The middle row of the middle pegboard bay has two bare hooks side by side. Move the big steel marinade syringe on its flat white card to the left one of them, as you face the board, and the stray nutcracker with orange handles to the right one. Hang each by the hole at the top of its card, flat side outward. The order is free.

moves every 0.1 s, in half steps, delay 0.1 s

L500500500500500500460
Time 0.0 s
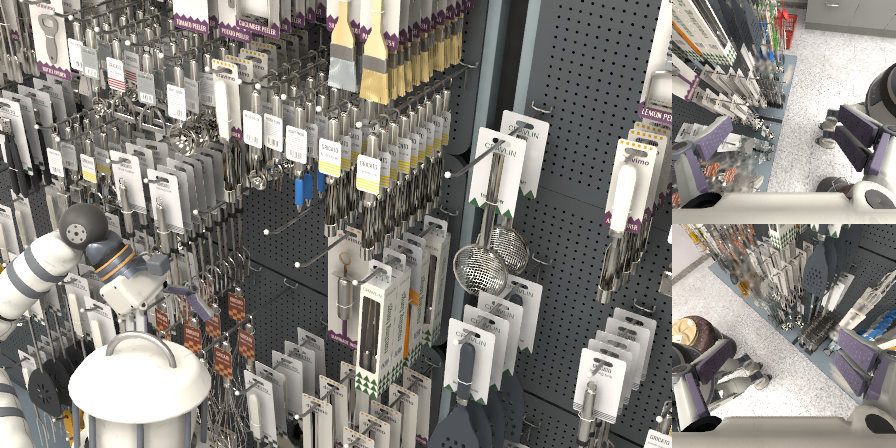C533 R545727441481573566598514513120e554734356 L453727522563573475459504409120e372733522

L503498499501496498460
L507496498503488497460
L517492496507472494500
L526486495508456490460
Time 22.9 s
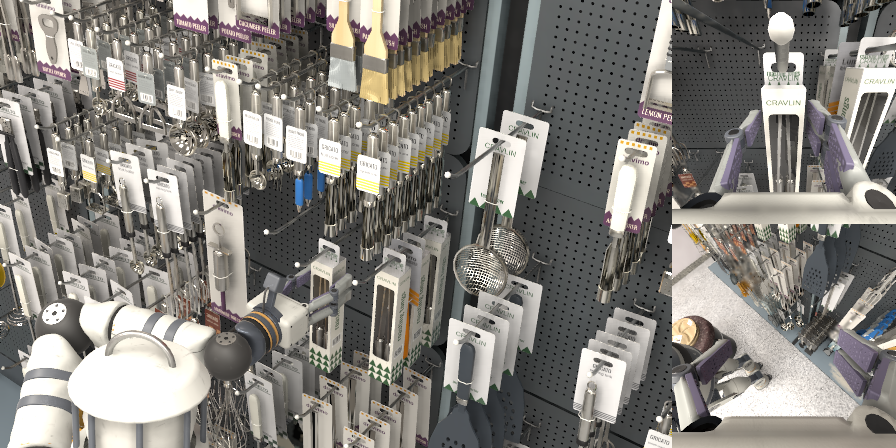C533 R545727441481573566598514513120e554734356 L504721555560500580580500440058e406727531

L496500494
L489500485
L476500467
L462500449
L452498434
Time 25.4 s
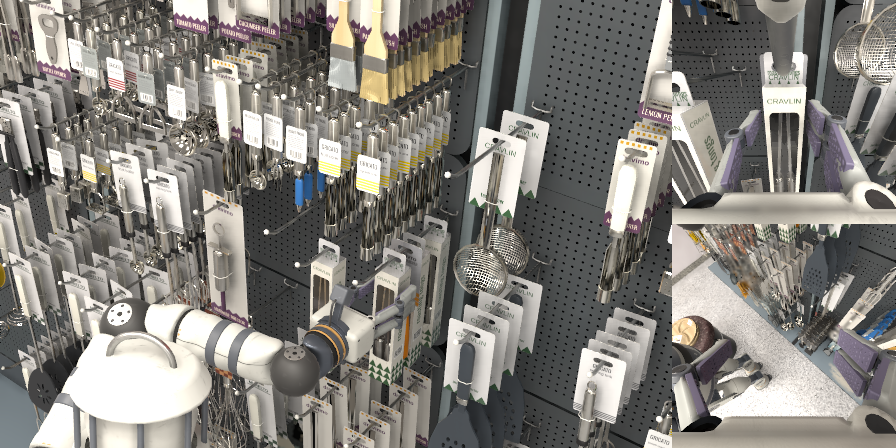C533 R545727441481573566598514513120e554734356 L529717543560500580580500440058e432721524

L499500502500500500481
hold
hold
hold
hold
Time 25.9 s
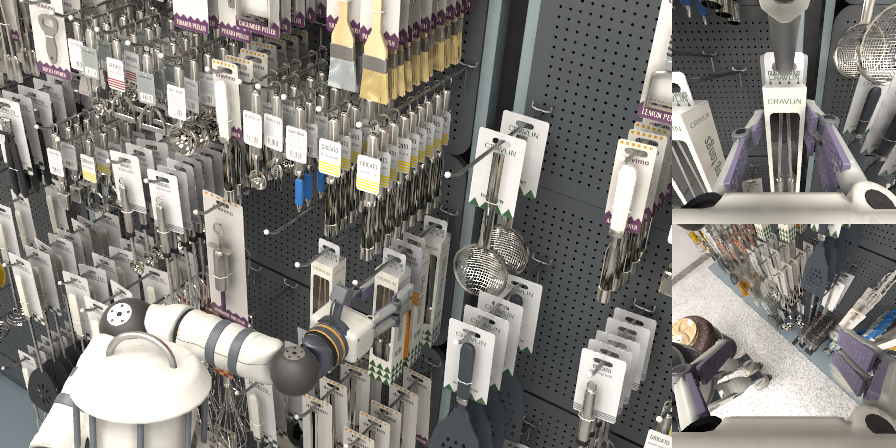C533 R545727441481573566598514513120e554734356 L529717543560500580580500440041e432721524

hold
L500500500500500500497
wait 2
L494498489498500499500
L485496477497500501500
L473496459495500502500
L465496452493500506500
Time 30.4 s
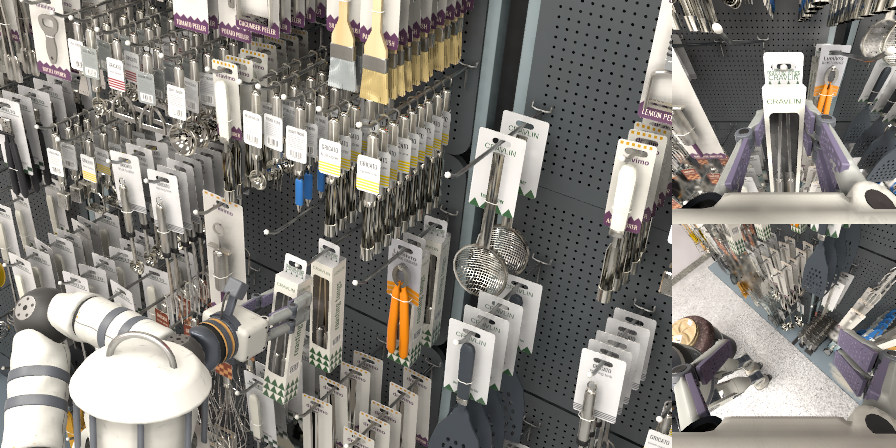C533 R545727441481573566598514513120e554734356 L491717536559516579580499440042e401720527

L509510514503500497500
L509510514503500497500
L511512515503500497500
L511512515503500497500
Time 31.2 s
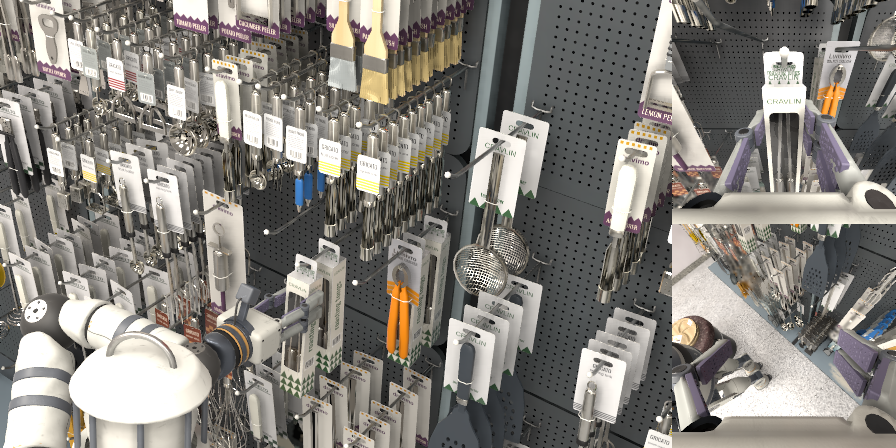C533 R545727441481573566598514513120e554734356 L495721543560508580580499440042e403725530

L514502518511500494500
L506500511
hold
hold
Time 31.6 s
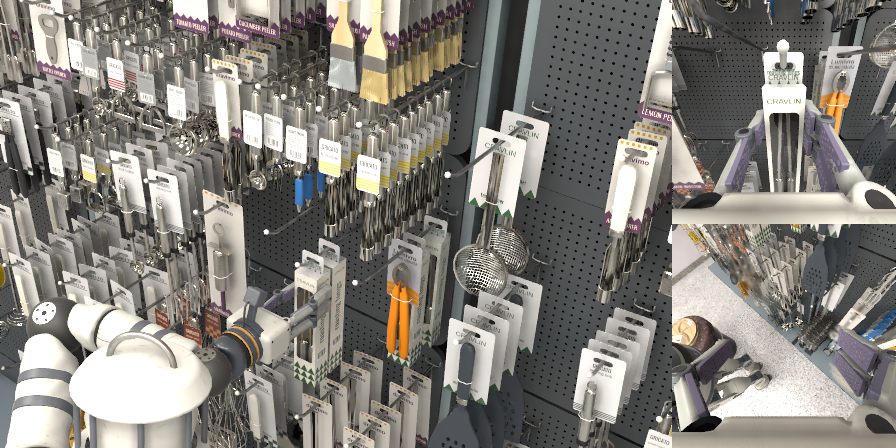C533 R545727441481573566598514513120e554734356 L498721546560500580580500440042e403726530

hold
L500500500501500498512
hold
hold
hold
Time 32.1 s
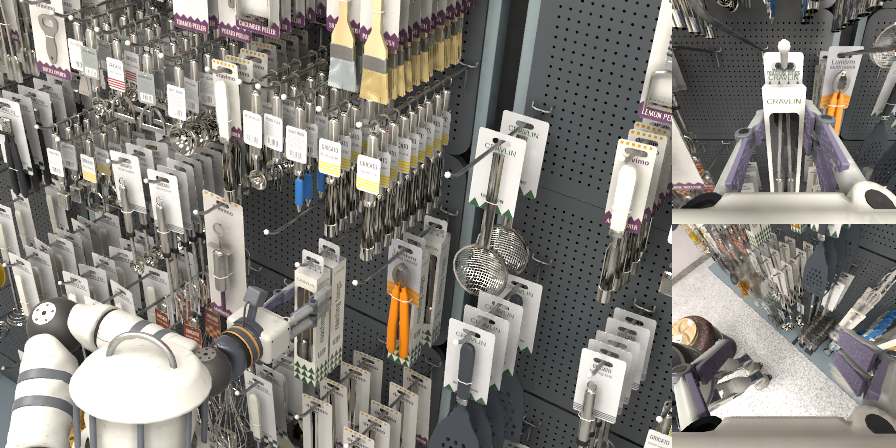C533 R545727441481573566598514513120e554734356 L498721546560500580580499440042e403727530

hold
hold
L496500494
L488500482
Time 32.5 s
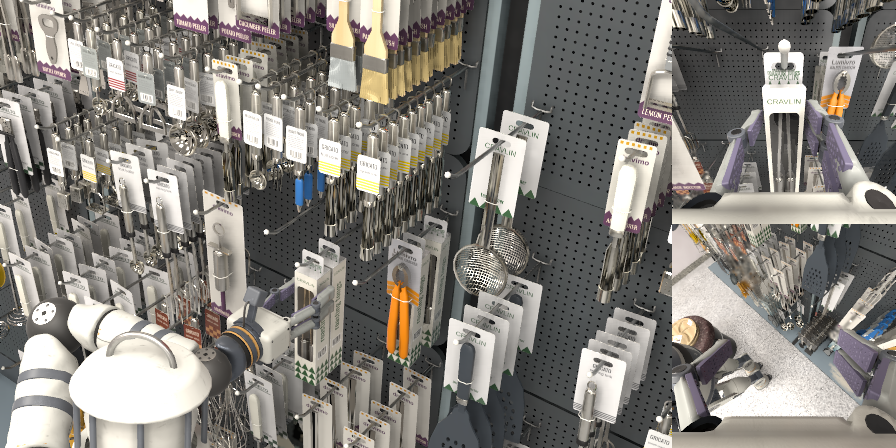C533 R545727441481573566598514513120e554734356 L498721546560500580580499440054e403727530

L475500465
L465502446
L485512434
L529530432
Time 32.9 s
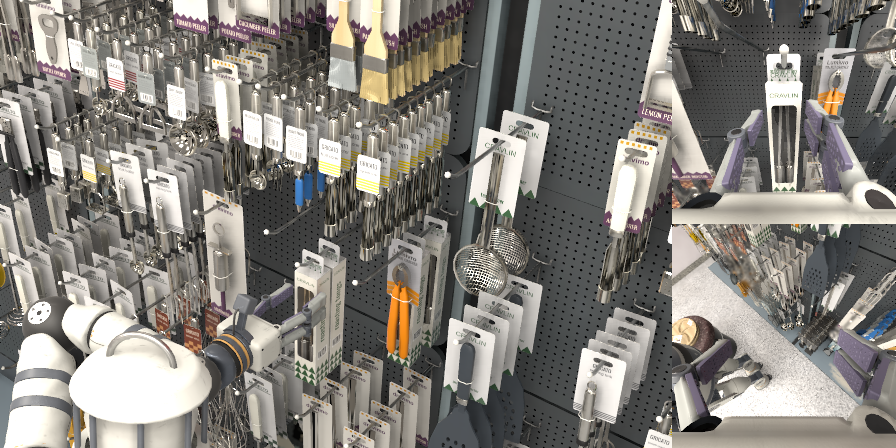C533 R545727441481573566598514513120e554734356 L494721540560500580580499440054e402725530

L569546432
L588554433
L587548446
L579538473
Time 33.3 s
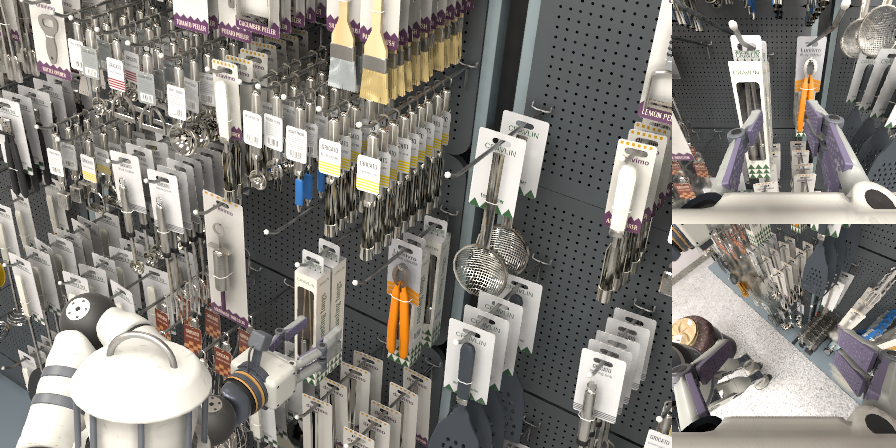C533 R545727441481573565598514513120e554734356 L503728527560500580580499440054e420723528

L568526507
L557514537
L547504555
L543500562
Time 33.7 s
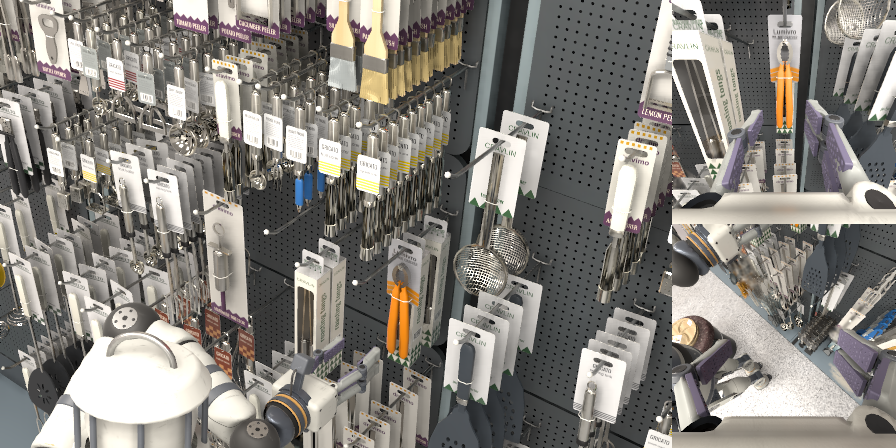C533 R545727441481573566598514513120e554734356 L518734527559500581581499441054e433725526

L539500556
L528500543
L517498528
L508498518
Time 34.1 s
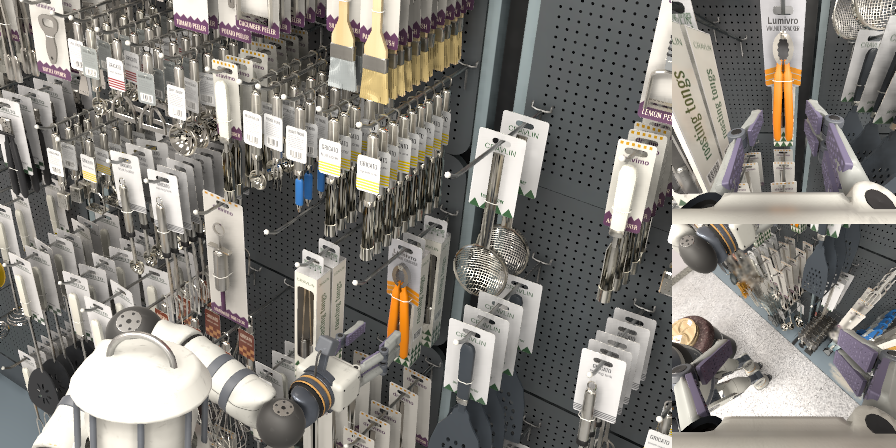C533 R545727441481573566598514513120e554734356 L524734536559500580580499441054e433727526

hold
hold
hold
L500500500
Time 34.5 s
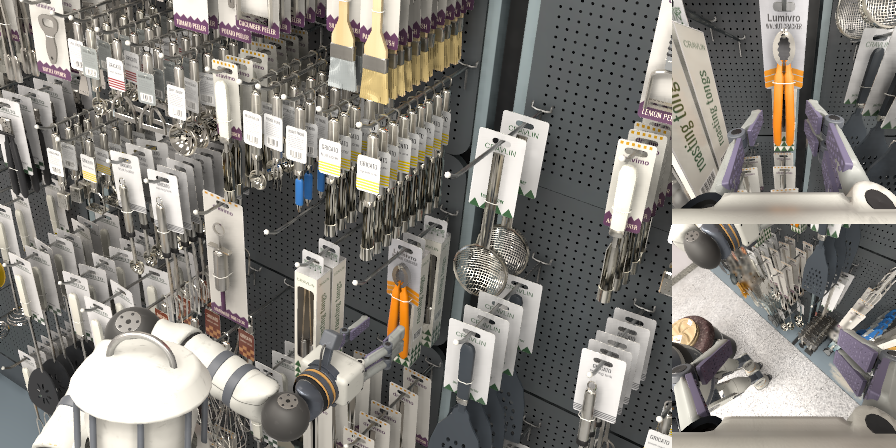C533 R545727441481573566598514513120e554734356 L525734538560500580580499440054e433727526

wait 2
L507500509500500500488
L514500518
L525500531
L528500539
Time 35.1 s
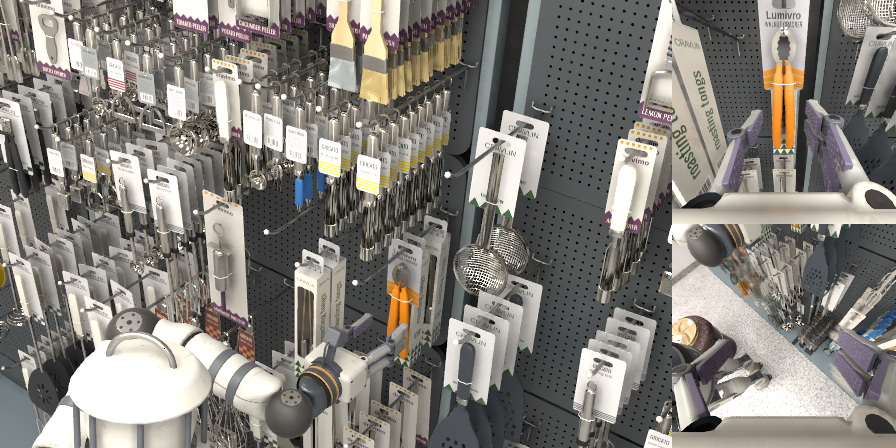C533 R545727441481573566598514513120e554734356 L527734541560500580580499440054e433728526

L528500539
L525498535500502500500
L522498528
L517500522
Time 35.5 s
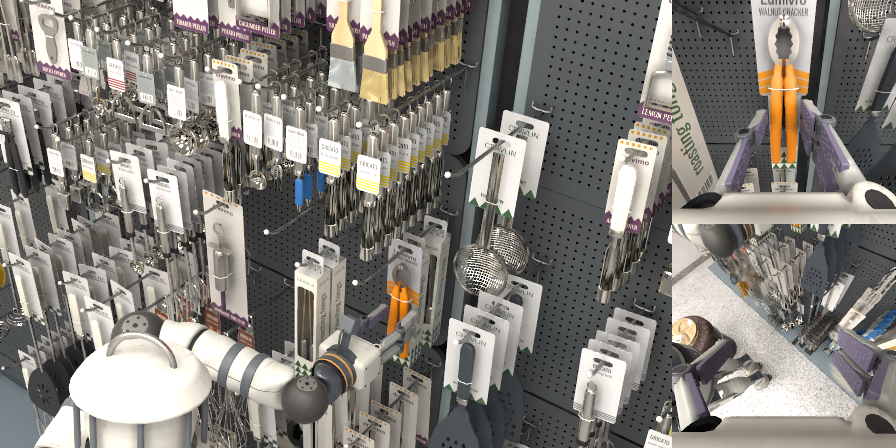C533 R545727441481573566598514513120e554734356 L532734548560500580580500440042e435729526

L510500513
hold
hold
hold
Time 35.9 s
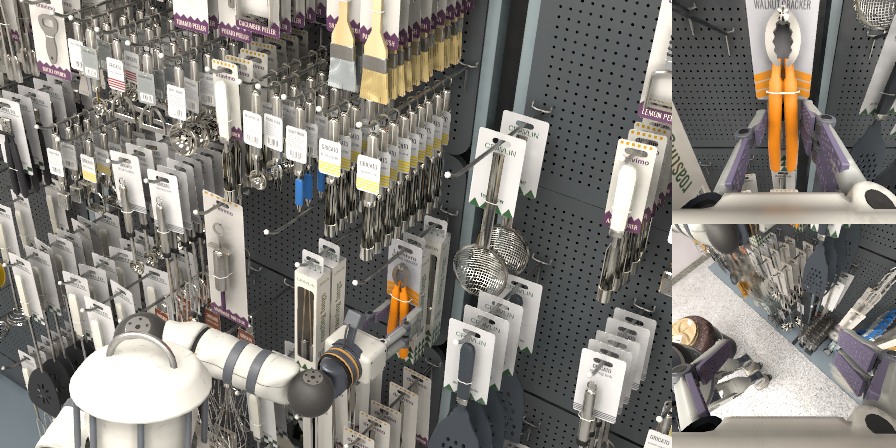C533 R545727441481573566598514513120e554734356 L534734550560500580580500440042e436730526

L500500500500500500460
L500500500500500500460
L500500500500500500490
L500500500500500500490
L500500500500500500490
hold
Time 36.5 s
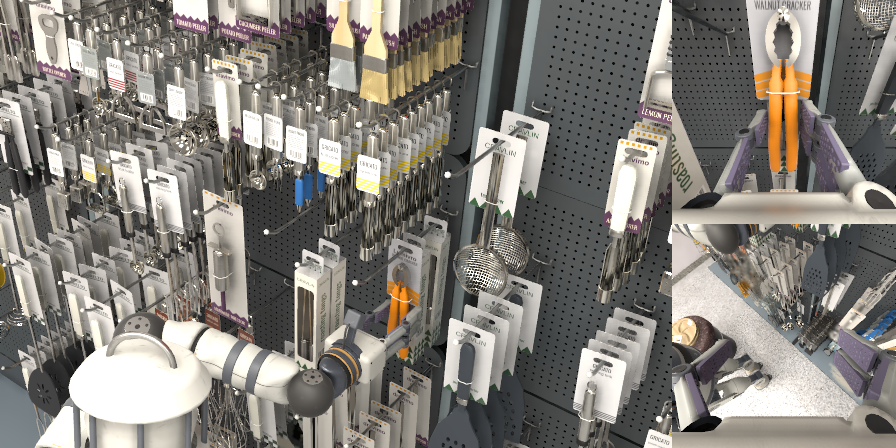C533 R545727441481573566598514513120e554734356 L534734550560500580580500440041e436730526

hold
hold
L500500500500500500510
L500500500500500500505
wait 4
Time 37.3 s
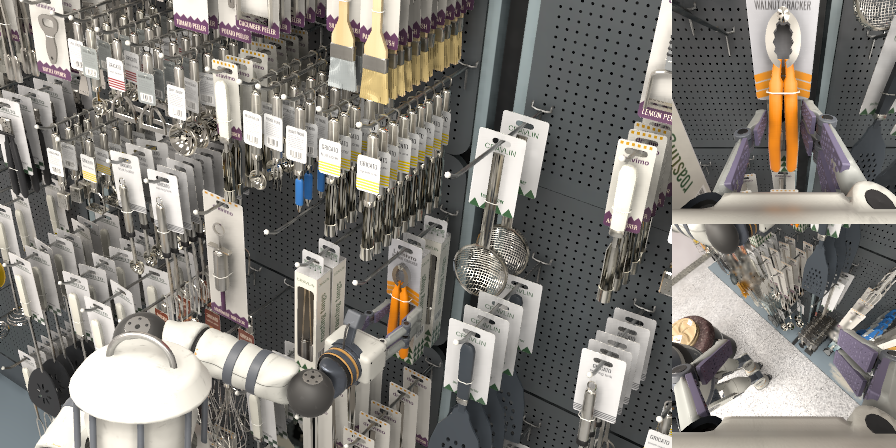C533 R545727441481573566598514513120e554734356 L534734550560500580580500440046e436730526

hold
L498500499
L497500497
L494500493
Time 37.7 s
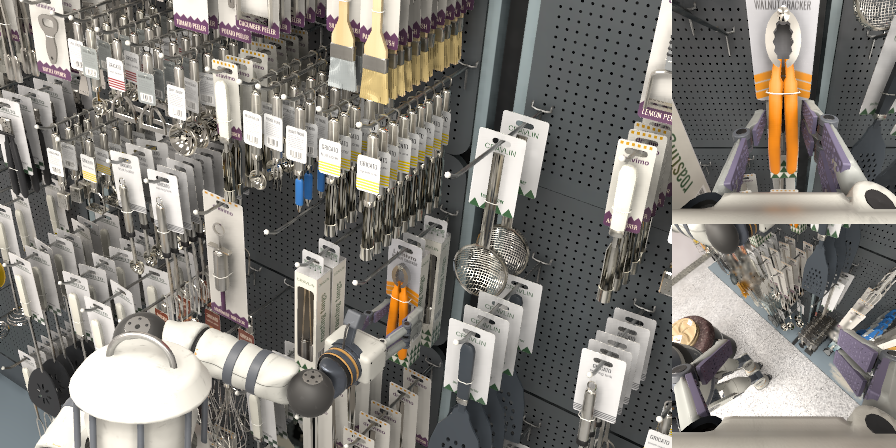C533 R545727441481573566598514513120e554734356 L534734550560500580580500440046e436730526

L497500492
L498500495
hold
hold
